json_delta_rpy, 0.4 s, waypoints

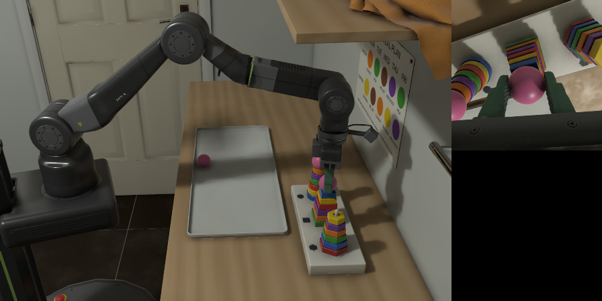R 675 -350 947, 0 0 -100, -49 -87 0, 42. Base. Camera 154 -1232 1619, 25 83 -50, 95 -30 -3

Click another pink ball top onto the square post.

{"arm": {"position": {"x": 0.2, "y": 0.3, "z": 1.9}, "rotation": {"roll": 0.1, "pitch": -0.2, "yaw": 0.0}, "grip": 0.53}}
